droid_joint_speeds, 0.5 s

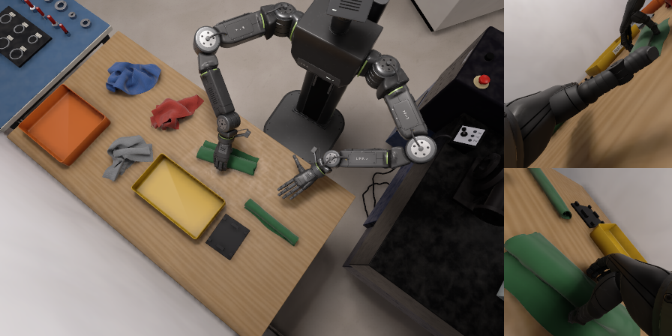R joints 99 38 -120 97 -122 41 -116, 592 -138 836, 0 0 -100, 97 26 0, 68, tips 12 -2 104, 18 79 105, 3 80 105, -11 80 102, -23 80 90. L joints 89 57 -118 119 0 -36 93, 537 151 841, 38 -17 -91, -83 38 -41, 81, tips 103 -4 28, 22 -121 81, 4 -129 85, -15 -122 82, -34 -104 71. Torso joints 649. Base. Camera 874 176 2095, -24 -16 -96, -55 84 0

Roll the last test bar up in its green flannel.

[0.00, 0.00, 0.00, 0.00, 0.00, 0.00, 0.00, 0.30, 0.000, 0.010, 0.000, 0.000, -0.015, 0.000, 0.000, -0.010, 0.000, 0.000, -0.008, 0.000, 0.000, -0.009, 0.004, 0.00, 0.00, 0.00, 0.00, 0.00, 0.00, 0.00, 0.00, 0.000, 0.000, 0.000, 0.000, 0.000, 0.000, 0.000, 0.000, 0.000, 0.000, 0.000, 0.000, 0.000, 0.000, 0.000, 0.000, 0.000, 0.000, 0.000]
